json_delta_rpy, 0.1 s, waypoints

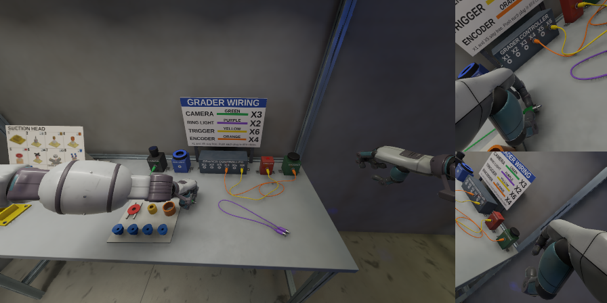R 628 -502 1101, 41 -1 -91, 81 47 36, 16, tips 24 32 133, 26 84 135, 9 54 93. L 630 193 885, 2 -1 -100, -98 21 -2, 0, tips 24 -42 133, 29 -69 135, 8 -54 85. Base. Camera 187 3 1491, 82 3 -57, 4 -100 0

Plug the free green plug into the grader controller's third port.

{"right": {"position": {"x": -0.2, "y": -0.2, "z": -0.2}, "rotation": {"roll": 0.4, "pitch": 0.0, "yaw": -0.4}, "thumb": {"thumb_x": 0.1, "thumb_y": -1.0, "thumb_z": 0.4}, "index": {"index_x": -0.5, "index_y": 0.1, "index_z": 0.0}, "middle": {"middle_x": 0.0, "middle_y": -0.2, "middle_z": -0.2}}, "left": {"position": {"x": 1.4, "y": -1.1, "z": 20.0}, "rotation": {"roll": 0.0, "pitch": 0.0, "yaw": -0.5}, "thumb": {"thumb_x": 2.4, "thumb_y": -11.3, "thumb_z": -5.0}, "index": {"index_x": 1.0, "index_y": 10.6, "index_z": -5.5}, "middle": {"middle_x": 0.0, "middle_y": 0.0, "middle_z": -2.7}}, "base": {"forward": 0.5, "left": -0.4, "turn_left": 0.0}}
